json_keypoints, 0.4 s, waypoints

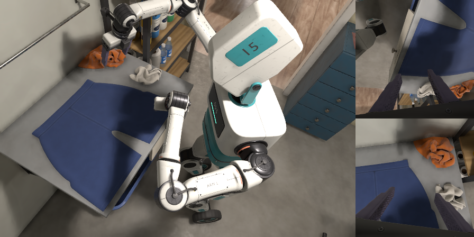R 535 -319 438, 23 -23 -95, -76 -65 -3, 100. L 323 -99 344, 7 -49 -87, 99 -6 11, 65. Base. Camera 436 504 1201, -16 -53 -83, -99 11 12
{"right": {"points": [507.9, -291.5, 551.3, 581.0, -280.2, 439.4, 489.4, -357.6, 436.0]}, "left": {"points": [315.2, -40.0, 448.2, 365.2, -101.8, 348.7, 280.8, -96.8, 339.5]}, "base": [0.0, 0.0, 0.000]}

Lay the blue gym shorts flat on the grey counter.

{"right": {"points": [540.1, -309.2, 501.7, 613.6, -296.5, 393.3, 542.9, -378.2, 389.6]}, "left": {"points": [295.0, -79.5, 425.0, 350.9, -140.0, 328.0, 266.6, -147.5, 321.2]}, "base": [-0.1, 0.0, 0.000]}
